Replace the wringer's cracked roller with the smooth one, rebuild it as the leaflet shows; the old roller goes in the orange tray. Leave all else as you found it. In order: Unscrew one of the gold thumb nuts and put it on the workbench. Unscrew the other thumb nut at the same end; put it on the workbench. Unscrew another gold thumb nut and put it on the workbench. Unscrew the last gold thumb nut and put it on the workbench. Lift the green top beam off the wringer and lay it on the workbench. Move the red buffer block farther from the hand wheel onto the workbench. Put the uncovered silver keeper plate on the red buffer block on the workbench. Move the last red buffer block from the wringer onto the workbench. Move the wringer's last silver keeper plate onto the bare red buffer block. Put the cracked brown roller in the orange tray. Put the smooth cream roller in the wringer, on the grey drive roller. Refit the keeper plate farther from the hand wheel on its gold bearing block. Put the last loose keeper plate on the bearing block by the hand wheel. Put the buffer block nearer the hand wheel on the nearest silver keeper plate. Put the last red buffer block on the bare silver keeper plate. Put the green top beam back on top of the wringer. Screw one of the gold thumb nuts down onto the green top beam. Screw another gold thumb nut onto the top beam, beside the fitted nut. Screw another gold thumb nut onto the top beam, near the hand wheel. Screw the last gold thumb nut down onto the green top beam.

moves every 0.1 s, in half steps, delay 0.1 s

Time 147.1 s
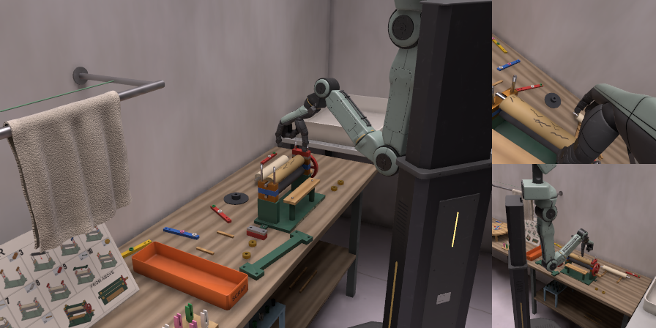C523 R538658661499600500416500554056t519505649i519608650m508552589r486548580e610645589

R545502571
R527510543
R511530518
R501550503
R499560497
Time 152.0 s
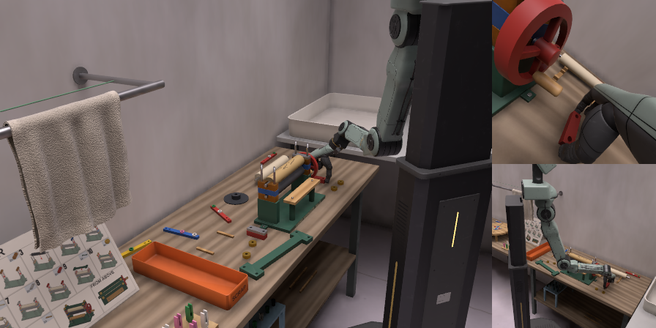C523 R570716710500600500416500554046t519511649i519600650m508554576r486552568e610640614

Rt500499500
Rt500499500i500501500
Rt500496500i500504500
Rt500493500i500508500m500499505r500498505
Rt500495500m500498509r500499506
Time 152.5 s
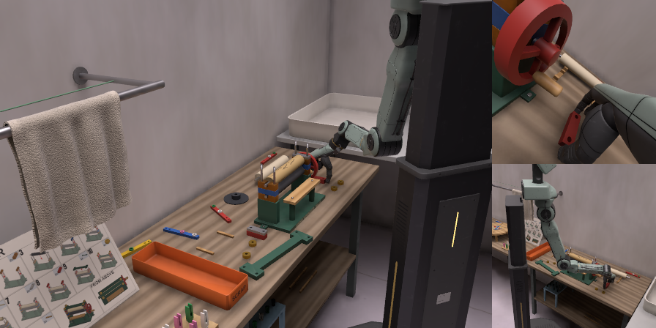C523 R570716710500600500416500554053t519507649i519604650m508554577r486551569e610640614

Ri500503500m500498509r500499506
R498488499m500500507r500499506
R498460499m500500504r500498505
R499428497m500501503r500498504
R496398494m500500502r500499502
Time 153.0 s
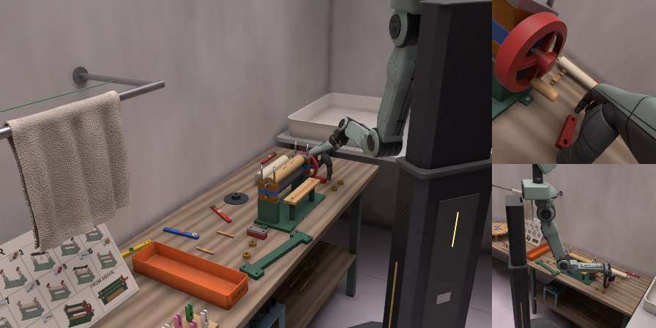C523 R570710710500600500416500554056t519504649i519608650m508552588r486549578e610640613

R491380489
R486374480
R477376469
R468382453
R456394438
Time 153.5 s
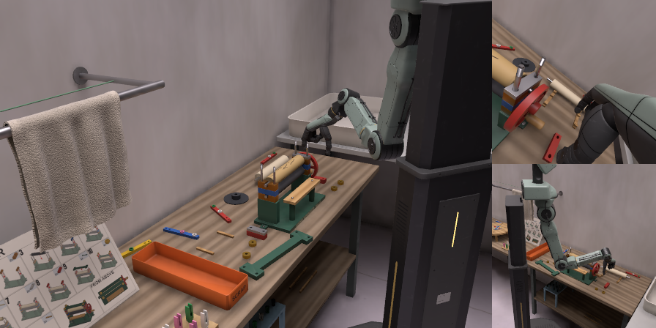C523 R566677704500600501416499554057t519504649i519608650m508552590r487548579e610641610

R445414422
R437438413
R440462416
R451484428
R468500453
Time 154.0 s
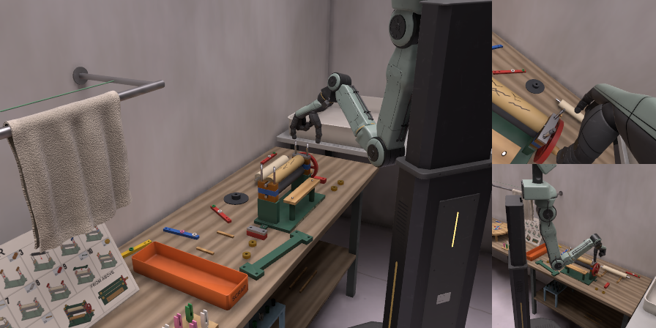C523 R551659681500600501416500554057t519504649i519608650m508552590r487548579e608644599

R483518477
R493544491
R499564497
R500564500
R500550500
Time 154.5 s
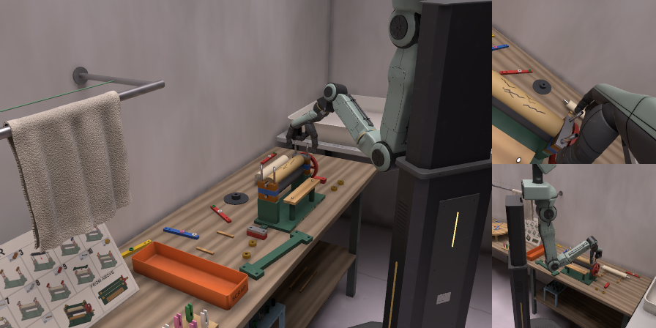C523 R548670678500600500416500554057t519504649i519608650m508552590r487548579e609644594

R500524500
R500506500
R500500500
hold
Rt500503500i500497500
Rt500506500i500493500
Rt500509500i500491500
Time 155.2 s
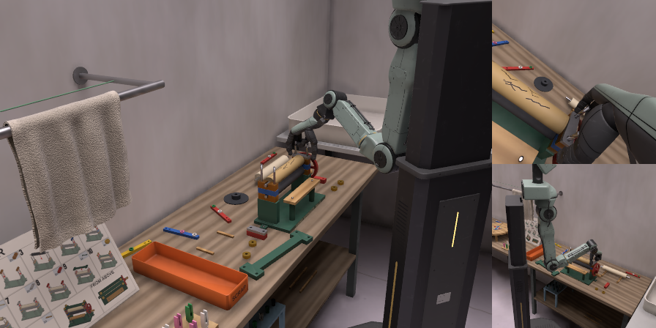C523 R548674678500600500416500554052t520507649i519604650m508552590r487548579e610645592

Rt500510500i500490500
Rt500499500i500499500
Rt500502500i501495500m500500499r500500499
Rt500508500i501490500m500499496r500500496
Rt500511500i501487500
R500492500m500500496r500500496
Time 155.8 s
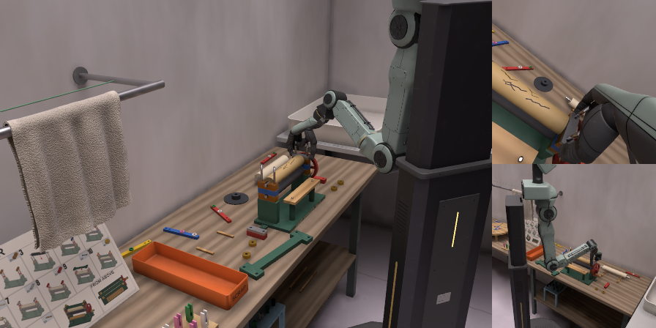C523 R548674678500600500416500554043t519513649i519599650m508551586r487548576e610645592

R501474498t501513499i501485499m500500496r500500497
R501458498m500500496r500500497
R502452501m500500496r500501497
R502450501m500500496r500501497
R500452500
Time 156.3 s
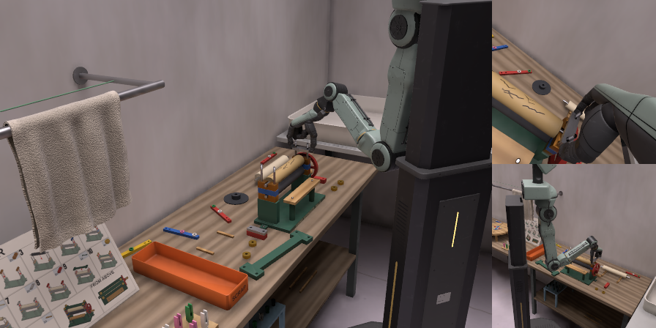C523 R548666678500600500416500554043t520513649i519599650m508552581r487549572e609644594

R501452498m500501497r500501497
R500450500
R503456503
R509464511m500501498r500502499
R520478528
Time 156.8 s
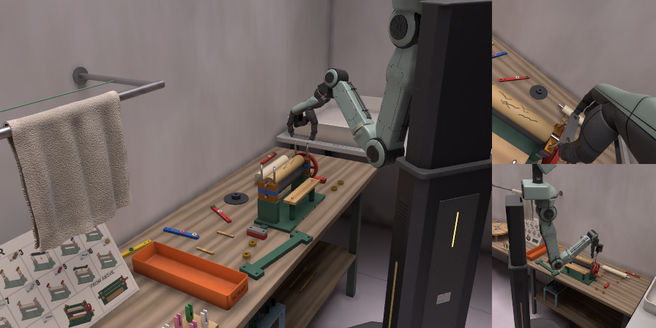C523 R549653679500600500416500554044t520513649i519599650m508553577r486551568e606643601

R537496551
R550518570
R559542582
R559564582
R552586571
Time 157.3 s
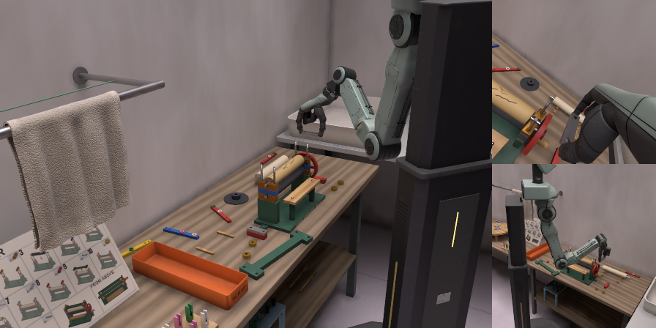C523 R561658695500600500416500554044t520513649i519599650m508554575r486552568e607641609

R540604556
R530614542
R522620529503500499500
R515624518
R509620511
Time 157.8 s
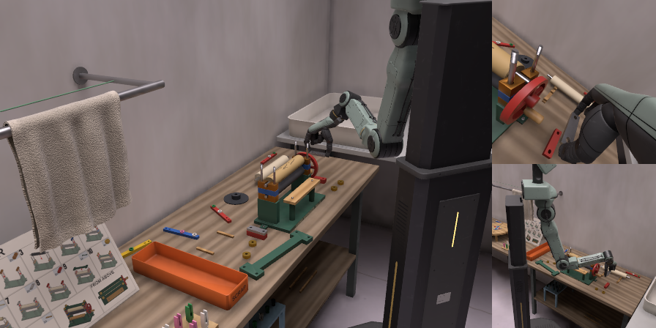C523 R570691708500600499416500554044t520513649i519599650m508554575r486552568e610641612

R504604506
R501582503
R500558500
R499534497
R499514497
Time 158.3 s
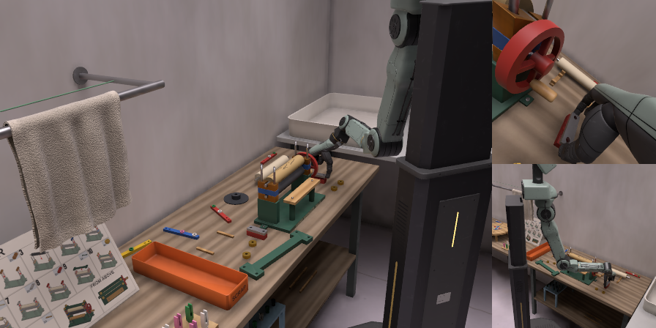C523 R571711710500600500416500554044t520513649i519599650m508554575r486552568e610640614

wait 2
Rt500508500i501492500
Rt500501500i500499500
Rt500499500i500501500
hold
Rt500499500i500501500
hold
Rt500496500i500504500
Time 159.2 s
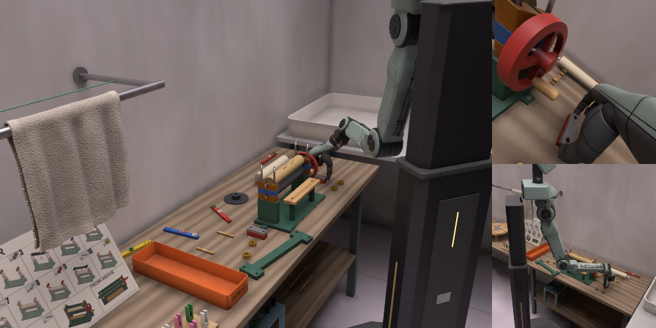C523 R571712709500600500416500554048t520510649i519601650m508554575r486552568e610640613

hold
Rm500499503r500499503
Rm500498508r500499506
R500496500m500498509r500499506
R500484500t500501500m500500507r500499506
R500468500m500501506r500498505
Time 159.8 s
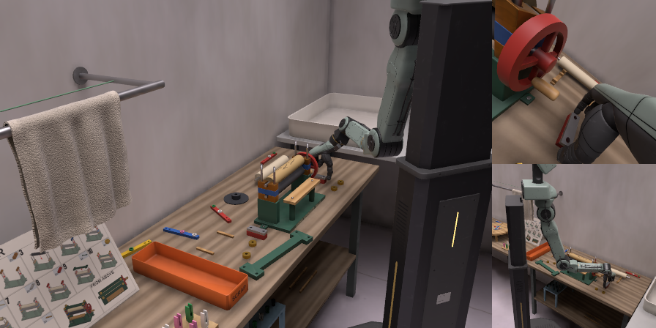C523 R571711709500600500416500554052t519507649i519604650m508551584r487551574e610640613

R500456500r500498505
R500460500i501500500
R500478500m500500501
hold
hold
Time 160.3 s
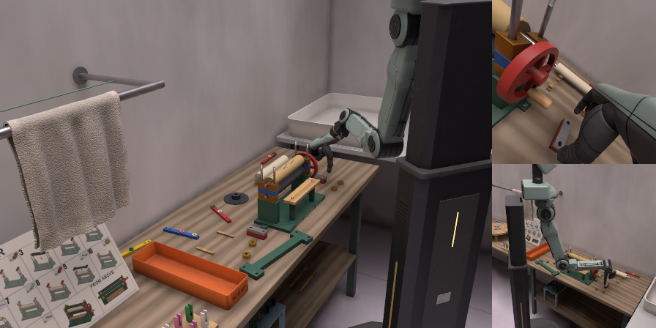C523 R571703709500600500416500554051t519508649i520604650m508552589r487548580e610641612

hold
Rt500498500i501503500m500500503
Rt500493500i503509500m499504521
Rt500486500i507513501m498520545
Rt500483499i507513500m499556553
Rt500487498i507511498m501567534
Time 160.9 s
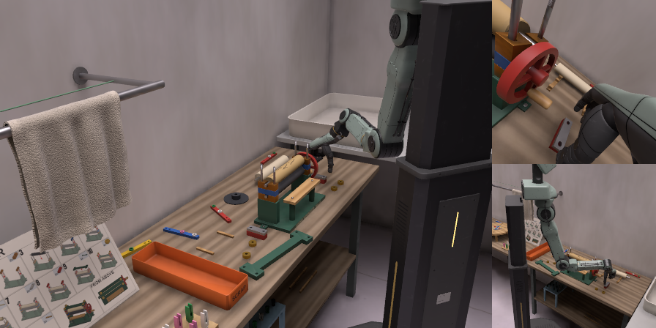C523 R571703709500600500416500554067t519500649i523614651m507557615r487548580e610641612

Rm502544510
Rm502522500
Rm501508500
hold
hold
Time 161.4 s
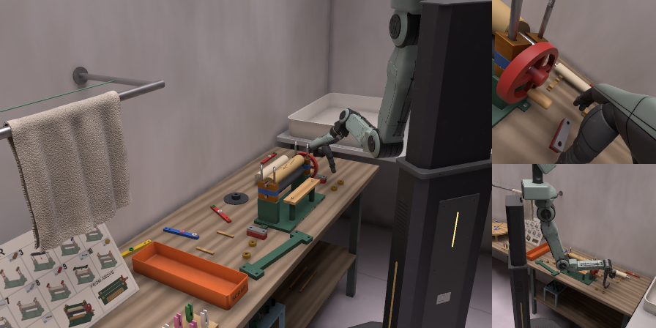C523 R571703709500600500416500554115t519487647i530625649m508626650r487548580e610641612

hold
R500472500t500507501i500495501m500498500
R498440499t500510501i500491501m500494500
R494412492t500512501i500489501m500491500
R488396481t500511500i500490500m500490500
R473392461t500511500i500490500m500490500
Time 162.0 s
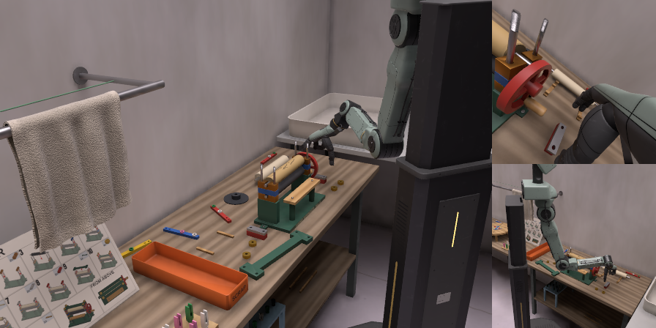C523 R570688708500600501416500554098t519499649i530614650m508618650r487548580e610641611

R459402441t500510500i500490500m500490500
R446424422t500508500i500490500m500490500
R437446408t500506500i500495500m500489500
R429470399t500504500i500496500m500495500
R427488394m500495500
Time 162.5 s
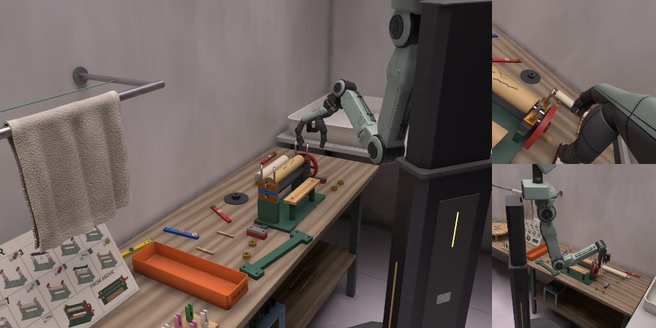C523 R559668692500600501416500554071t519512648i530600650m508603650r487548580e609643603

R427498392t500503500i500497500m500499500r500500499
R427500394t500500501i501500500m500499500r500500501
R428500397t500499500i501500500m500499500r500500501
R434502403t500499500
R446504422
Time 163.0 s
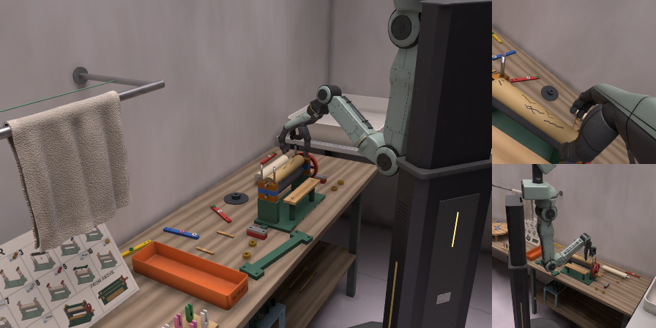C523 R537666660501600501416500554065t519514649i531598650m508599650r487548580e613645585

R460510444
R479528469r500500499
R493546489
R500556500
R499552502
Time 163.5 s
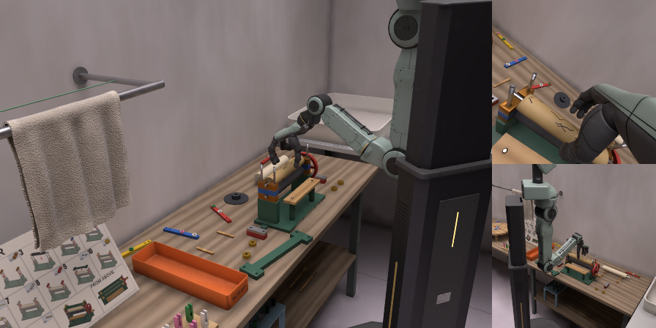C523 R530672649501600500416500554065t519514649i531598650m508598650r487548580e616645581

R500532500
hold
hold
hold
R500500500
Rt500502500i500498500m500498500
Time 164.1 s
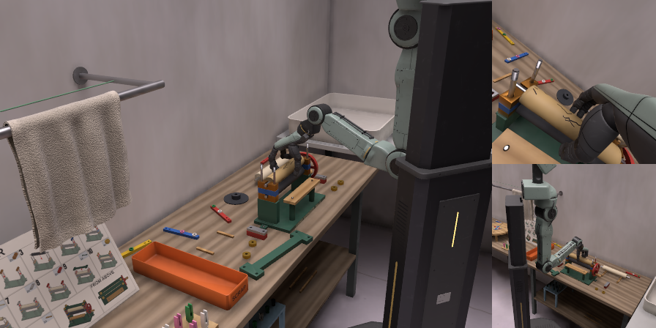C523 R530679649500600500416500554065t519514649i531598650m508598650r487548579e617645580

Rt500505500i500495500m500495500
Rt500508500i500492500m500492500
Rt500510500i500490500m500490500
Rt500511500i500489500m500490500
Rt500510500i500489500m500489500
Rt500510500i499500500m500501500
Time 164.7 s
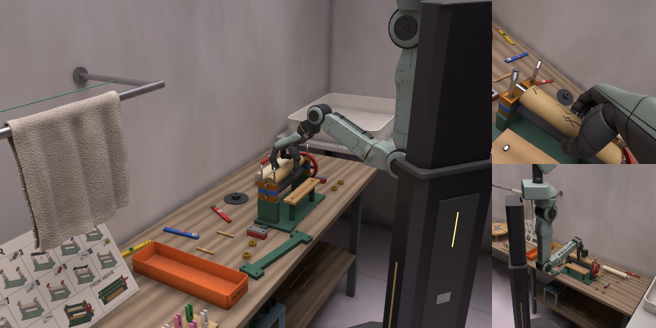C523 R530679649500600500416500554043t520525649i531587650m508587650r487548579e617645580

Rt501509498i499495498m500496498
Rt503531490i498483495m499485494r500500497
Rt506548478i497472491m499474489r500500496
R500496500t507553474i496469490m499472488
R500486500t507554473i496468489m498470487r500500497
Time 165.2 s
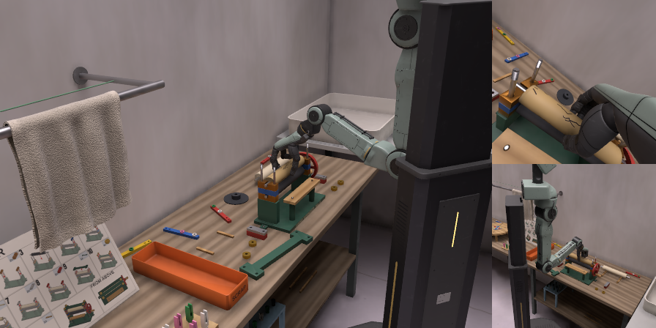C523 R530679649500600500416500554036t520530648i531584650m508585649r487548577e617645580

R500472500t507553474r500500497
R499456502r500500497
R500440500t508554473r500501497
R500428500m501472488r500501497
R500424500
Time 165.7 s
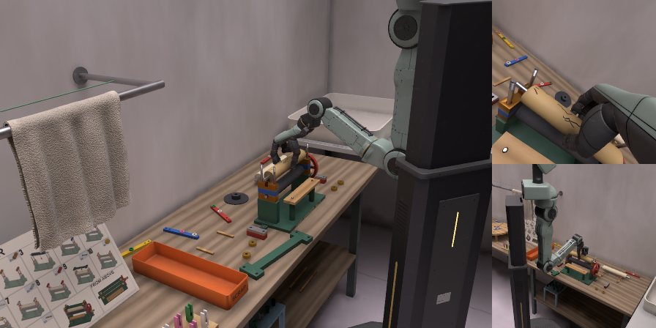C523 R530671649500600500416500554035t520529649i530584650m506583649r487549572e616645581

R500428500t506555473r500501497
R500436500
R500458500
Rr500502499
hold
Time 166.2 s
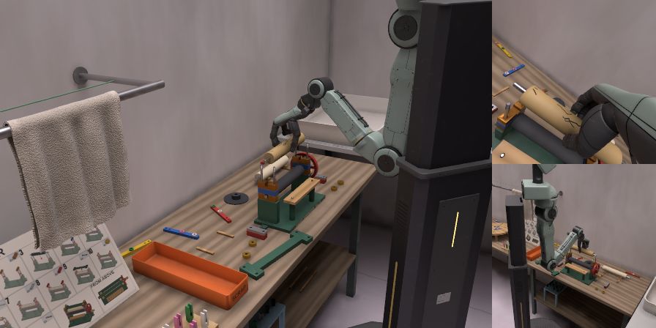C523 R530655650500600500416500554035t520529649i530584650m508584650r487550568e610645587

hold
R496478494500498500500
R489462483500496500500
R469468460500488500500
R449484434500482500500
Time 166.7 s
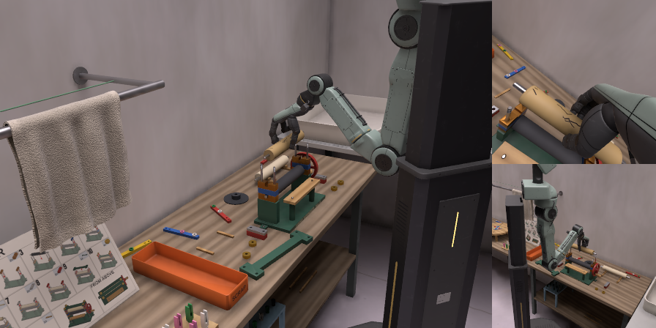C523 R529651648500600500415500553035t519529649i530584650m508584650r487552567e608645589

R431492411500474500500
R421494397499468502500
R418496393497464501500
R418496393497460501500
R418496393499458502500
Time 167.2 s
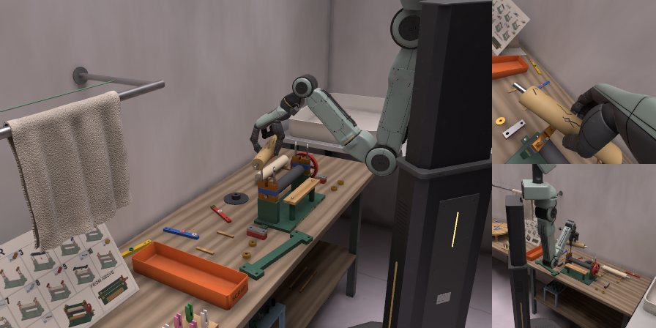C523 R508650621501600500403501525035t519529649i530584650m508584650r487552567e599644589

R418496393499456502500
R416496393497456501500
R418498393497454501500
R418500393497452501500
R418504395497454501500
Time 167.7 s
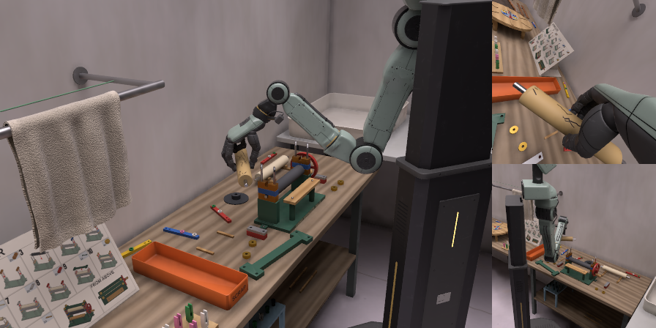C523 R486651592501600501401501483035t519529649i530584650m508584650r487552567e582640588

R418510395499454504500
R420516396499454504500
R421524399497456501500
R423532404497460501500
R434540416497464503500
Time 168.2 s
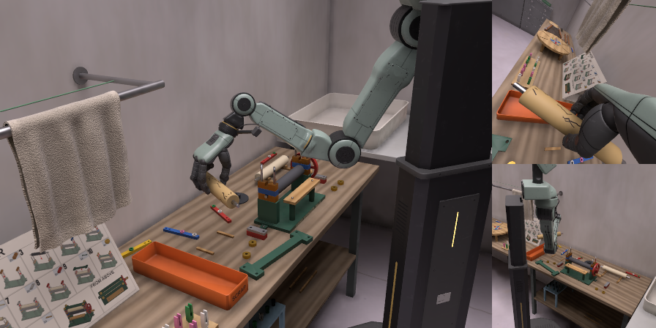C523 R464657563502600501417502444035t519529649i530584650m508584650r487552567e563631582

R443546427497468503500
R451552439499472504500
R463558453499476504500
R472564465497480503500
R476566471497482501500
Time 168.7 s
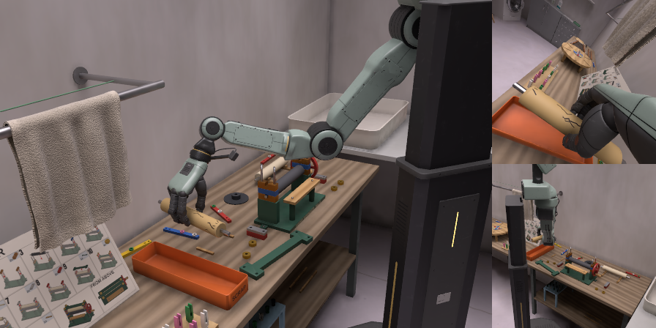C523 R451670546501600501434501425035t519529649i530584650m508584650r487552567e552624578

R483568481499484502500
R490566492499486504500
R496542499499490504500
hold
hold
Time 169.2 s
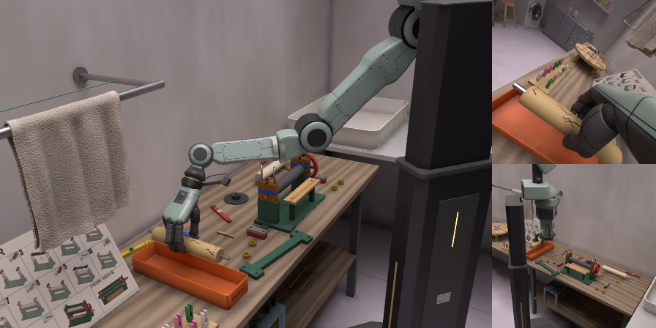C523 R447688540500600500446500416035t519529649i530584650m508584650r487552567e544617576

R501494503500502500500
hold
hold
hold
hold
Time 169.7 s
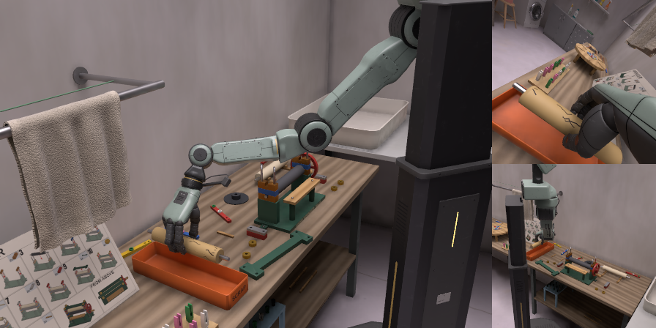C523 R447688541500600500446500416035t519529649i530584650m508584650r487552567e544617577

R501494503
R501494503
hold
hold
R502498501
R502510501e500516500
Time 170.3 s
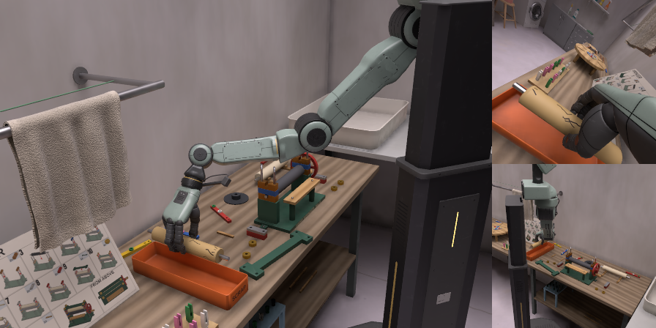C523 R447688541500600500446500416035t519529649i530584650m508584650r487552567e544617577

R500524500e500532500
R500532500e500540500
R500524500e500532500
Re500516500
hold
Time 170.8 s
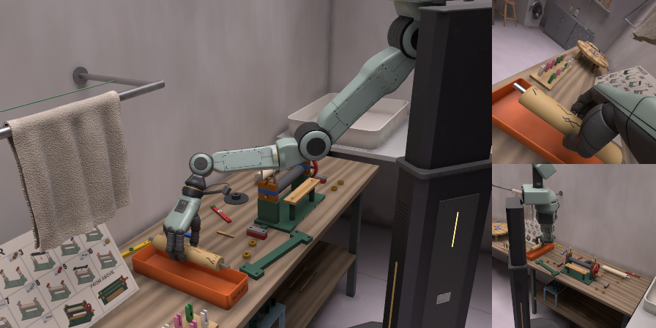C523 R447696541500600500446500416035t519529649i530584650m508584650r487552567e544624577

hold
hold
hold
R498512499t506555473i497470490
R496526499500498500500
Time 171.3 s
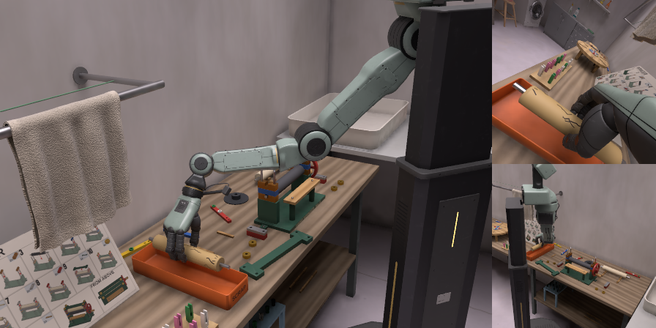C523 R447697541500600500446500416035t519529649i531584650m508584650r487552567e543624577

R498532499
R500530500
R502530501
R500526500
R500522500
